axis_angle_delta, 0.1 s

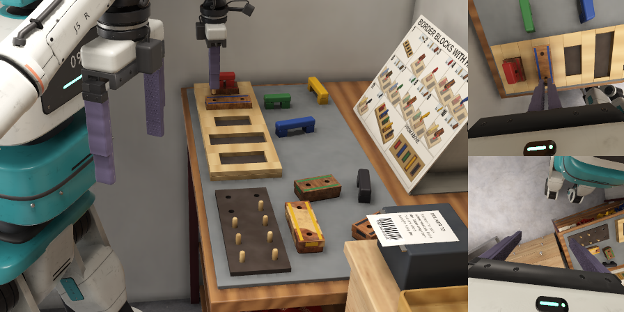R 334 -164 1154, 0 0 -100, 0 100 0, 128. L 143 584 918, 0 0 -100, 48 -88 0, 9. Base. Camera 735 -833 1591, -31 81 -50, 93 36 2

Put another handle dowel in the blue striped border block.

right position: 0.0 0.0 0.0
left position: 0.1 0.0 -1.4; rotation: 0.36 -0.89 0.27 0.1; gripper: 0.0
base: 0.0 0.0 0.0
